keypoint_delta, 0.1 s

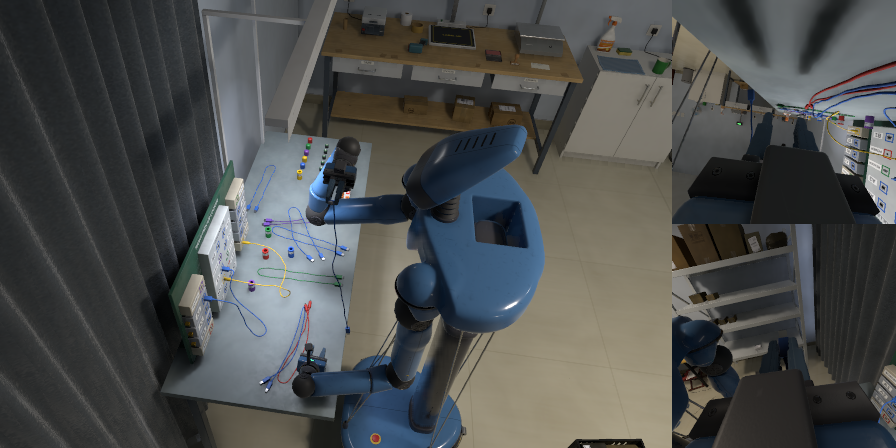R 35 970 1066, -22 9 -97, -98 0 22, 15. L 8 1615 945, 19 49 85, -98 0 22, 32. Base. Camera 1686, 3 71 70, 100 -5 0

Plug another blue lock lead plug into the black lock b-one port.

R500500500486500503514500497 L500500500500500500500500500 B500500500
